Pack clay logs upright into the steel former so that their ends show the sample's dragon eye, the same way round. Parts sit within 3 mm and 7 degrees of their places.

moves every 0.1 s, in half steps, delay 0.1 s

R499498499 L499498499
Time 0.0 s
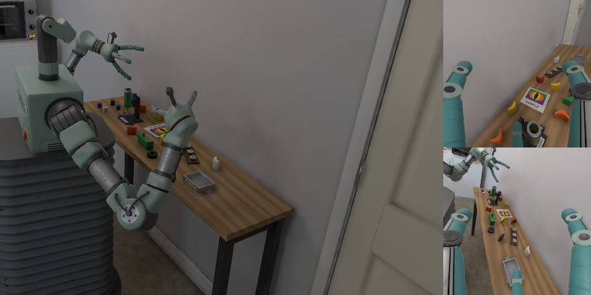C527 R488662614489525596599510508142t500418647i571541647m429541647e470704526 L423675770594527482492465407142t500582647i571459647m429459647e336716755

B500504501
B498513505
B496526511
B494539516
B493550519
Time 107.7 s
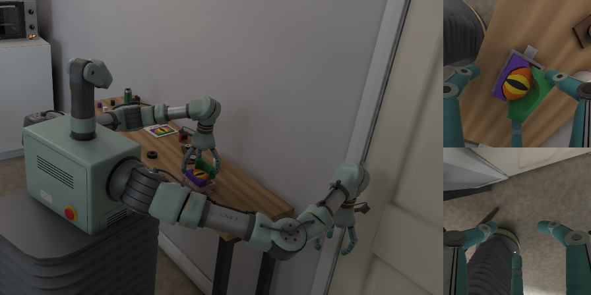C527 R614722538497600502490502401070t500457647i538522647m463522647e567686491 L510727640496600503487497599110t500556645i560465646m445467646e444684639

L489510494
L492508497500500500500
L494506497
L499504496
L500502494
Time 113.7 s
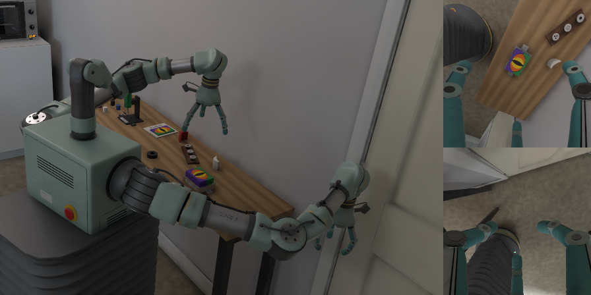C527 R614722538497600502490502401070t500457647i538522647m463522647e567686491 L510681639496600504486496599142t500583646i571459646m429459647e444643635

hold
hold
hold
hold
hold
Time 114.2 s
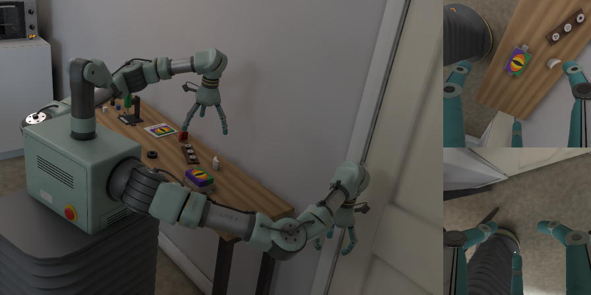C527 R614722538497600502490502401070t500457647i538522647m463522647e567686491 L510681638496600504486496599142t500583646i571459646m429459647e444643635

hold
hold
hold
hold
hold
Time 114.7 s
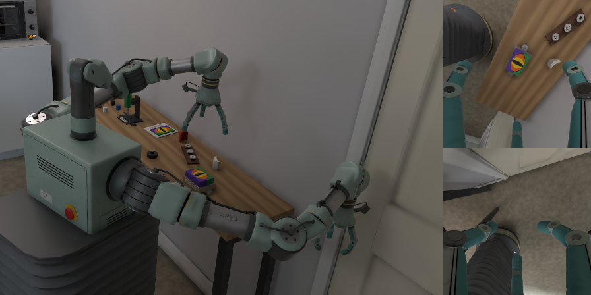C527 R614722538497600502490502401070t500457647i538522647m463522647e567686491 L510681638496600504486496599142t500583646i572459646m429459647e444643635

done
